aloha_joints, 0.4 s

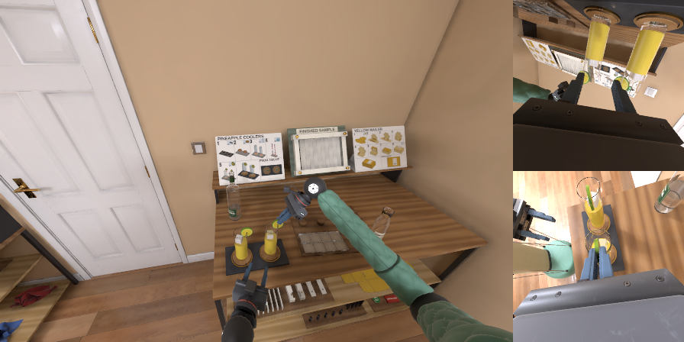R joints 17 40 -13 118 81 -92 -47, 641 -244 231, 3 64 -77, 100 -5 0, 6. L joints -20 4 -36 128 -17 -27 7, 500 -112 151, 87 -48 -14, 48 88 0, 50. Torso joints 859. Base. Camera 145 -25 802, 84 -19 -51, -22 -97 0
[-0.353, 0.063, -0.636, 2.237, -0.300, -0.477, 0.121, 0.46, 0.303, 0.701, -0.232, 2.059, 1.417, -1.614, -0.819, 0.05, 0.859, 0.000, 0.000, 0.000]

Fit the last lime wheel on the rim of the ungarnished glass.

[-0.353, 0.063, -0.636, 2.237, -0.300, -0.477, 0.121, 0.46, 0.293, 0.699, -0.236, 2.051, 1.409, -1.603, -0.832, 0.00, 0.859, 0.000, 0.000, 0.000]
